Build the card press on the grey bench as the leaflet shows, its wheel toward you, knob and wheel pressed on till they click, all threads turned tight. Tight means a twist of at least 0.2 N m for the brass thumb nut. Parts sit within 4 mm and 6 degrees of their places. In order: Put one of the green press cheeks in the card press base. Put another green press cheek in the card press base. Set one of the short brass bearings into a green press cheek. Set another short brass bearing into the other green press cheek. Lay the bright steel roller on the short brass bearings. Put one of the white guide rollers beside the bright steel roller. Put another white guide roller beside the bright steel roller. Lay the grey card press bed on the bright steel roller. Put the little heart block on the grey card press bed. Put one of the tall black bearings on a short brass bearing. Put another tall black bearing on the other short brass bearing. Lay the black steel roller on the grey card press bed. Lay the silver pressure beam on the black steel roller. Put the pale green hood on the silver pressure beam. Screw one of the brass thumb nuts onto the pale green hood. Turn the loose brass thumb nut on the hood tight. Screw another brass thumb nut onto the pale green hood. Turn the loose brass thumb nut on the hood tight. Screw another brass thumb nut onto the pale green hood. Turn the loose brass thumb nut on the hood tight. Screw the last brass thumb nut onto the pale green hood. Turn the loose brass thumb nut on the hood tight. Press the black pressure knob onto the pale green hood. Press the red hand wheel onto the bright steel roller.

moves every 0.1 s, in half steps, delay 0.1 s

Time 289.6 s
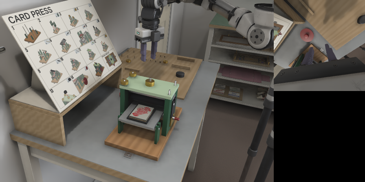C529 R517598498500600499577500564039e578542567

R530526584503474499500e563530549
R529526582503476499500
R526526579500476500500
R527524577500476500500
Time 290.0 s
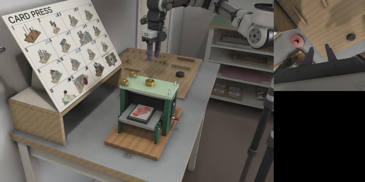C529 R523603516500600500564500577039e592548576

R527524575500476500500
R526524572501478498500
R524522572501480498500
R523520567500480500500
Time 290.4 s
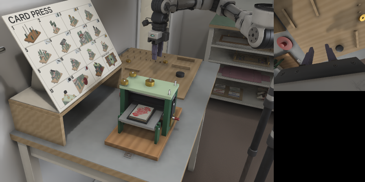C529 R528608531501600500551500586039e604552582

R524520565500480500500
R522520565502480501500
R521522562500480500500
R521520562500482500500
